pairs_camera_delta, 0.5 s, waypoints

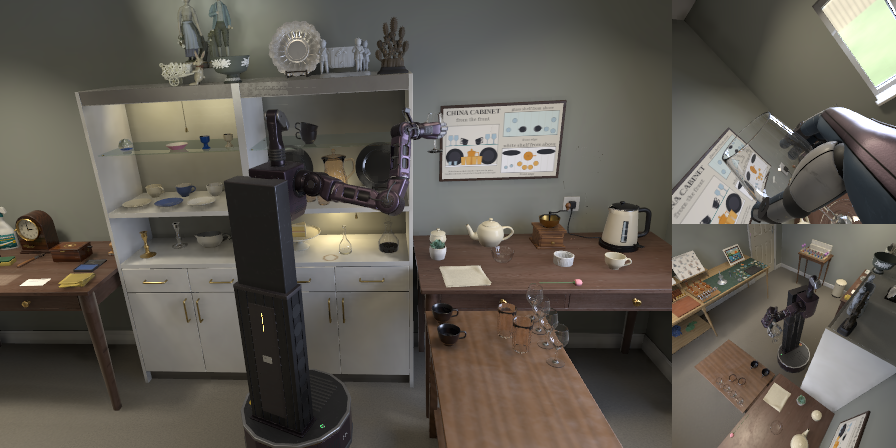R 387 -385 1825, 32 -25 91, 95 6 -32, 56, tips 12 6 106, 17 78 107, 3 72 106, -10 73 102, -23 74 92. Base. Camera 1790, -6 -94 -35

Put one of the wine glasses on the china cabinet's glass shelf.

position x=+0 y=+0 z=-1 rotation rx=+0.0 ry=-0.8 rz=-0.3 grip=-15 thumb thumb_x=+1 thumb_y=+26 thumb_z=-2 index index_x=+0 index_y=-12 index_z=+1 middle middle_x=+1 middle_y=-14 middle_z=-3 ring ring_x=+0 ring_y=+0 ring_z=+0 little little_x=+0 little_y=+0 little_z=+1 | base forward=+24 left=+85 turn_left=+4.8
